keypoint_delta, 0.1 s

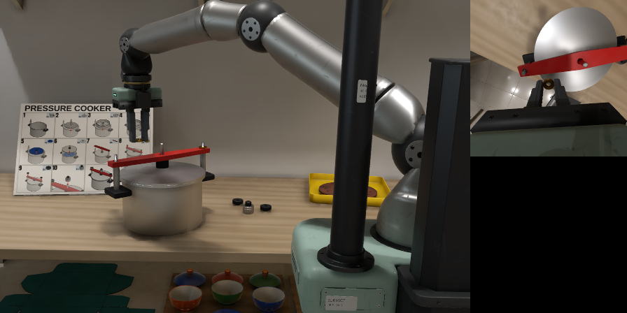R -233 252 1248, 0 100 0, 83 0 55, 21. Base. Camera 498, 0 23 97, 100 -2 0

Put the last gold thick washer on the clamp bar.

R459509486509500502493500496 B500500500
